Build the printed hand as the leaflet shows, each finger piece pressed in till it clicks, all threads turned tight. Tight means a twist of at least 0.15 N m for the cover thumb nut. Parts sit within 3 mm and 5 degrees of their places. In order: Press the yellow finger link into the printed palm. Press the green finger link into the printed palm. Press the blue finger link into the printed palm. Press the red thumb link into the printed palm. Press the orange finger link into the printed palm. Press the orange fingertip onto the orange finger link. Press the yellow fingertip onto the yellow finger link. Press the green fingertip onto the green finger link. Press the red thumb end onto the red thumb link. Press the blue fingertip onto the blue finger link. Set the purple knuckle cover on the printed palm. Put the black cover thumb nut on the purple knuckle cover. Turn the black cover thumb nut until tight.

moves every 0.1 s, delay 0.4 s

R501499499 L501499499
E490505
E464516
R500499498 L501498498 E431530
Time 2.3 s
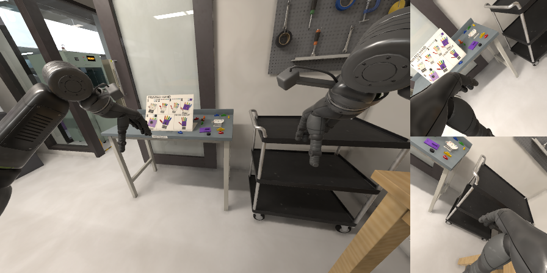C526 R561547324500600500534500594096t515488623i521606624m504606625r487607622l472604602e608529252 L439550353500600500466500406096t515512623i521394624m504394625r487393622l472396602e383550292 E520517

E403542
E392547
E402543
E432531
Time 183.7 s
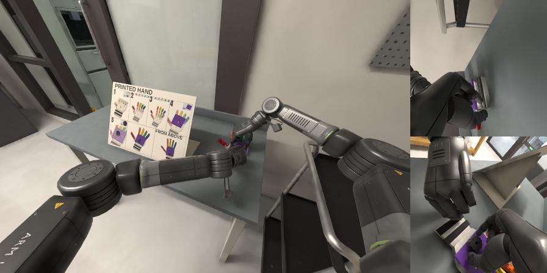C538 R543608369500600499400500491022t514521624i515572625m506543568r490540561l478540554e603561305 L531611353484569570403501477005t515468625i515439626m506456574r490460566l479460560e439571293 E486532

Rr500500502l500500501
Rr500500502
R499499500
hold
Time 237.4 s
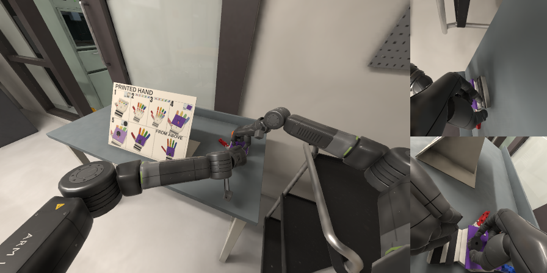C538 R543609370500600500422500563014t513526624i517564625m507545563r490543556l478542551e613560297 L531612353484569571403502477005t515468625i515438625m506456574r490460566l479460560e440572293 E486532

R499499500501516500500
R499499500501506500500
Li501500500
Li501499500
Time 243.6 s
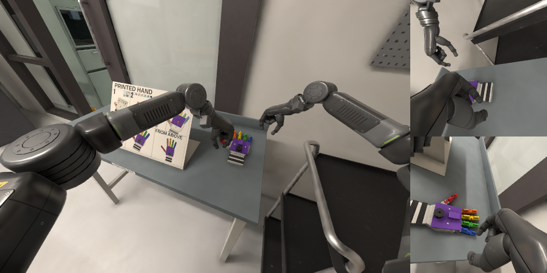C538 R573587375500600500433500574021t515522624i515572625m506544574r490540566l478539559e620553288 L518586346500600500403500477005t515468625i515438625m506456574r490460566l479460560e435548293 E486532

hold
hold
hold
hold
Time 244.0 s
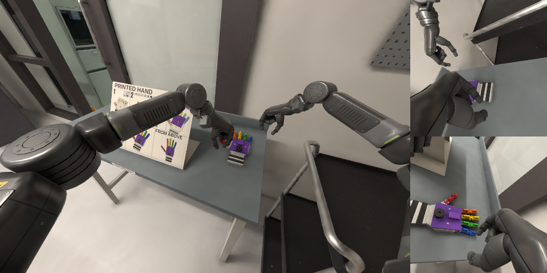C538 R573587375500600500433500574021t515522624i515572625m506544574r490540566l478539559e620553288 L518586346500600500403500477005t515468625i515438625m506456574r490460566l479460560e435548293 E486532

hold
hold
hold
hold
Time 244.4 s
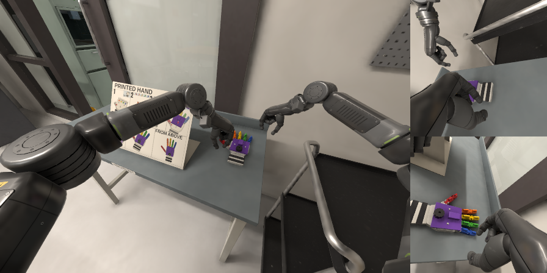C538 R573587375500600500433500574021t515522624i515572625m506544574r490540566l478539559e620553288 L518586346500600500403500477005t515468625i515438625m506456574r490460566l479460560e435548293 E486532

done
